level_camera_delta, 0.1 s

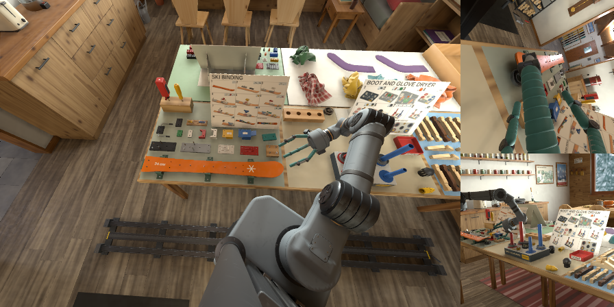R 277 729 339, -86 40 -31, -29 -89 -35, 112. Base. Camera 828, 0 90 44, 100 0 0

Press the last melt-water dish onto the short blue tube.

R493507493480507499500
